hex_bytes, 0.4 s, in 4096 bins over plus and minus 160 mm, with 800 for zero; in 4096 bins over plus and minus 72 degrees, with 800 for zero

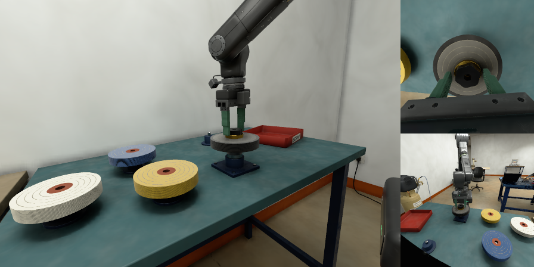R 98 116 556, 0 100 0, 73 0 69, 62. Camera 243, -1 22 98, 100 5 0

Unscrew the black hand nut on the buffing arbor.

7FC7FC7FE800800800793
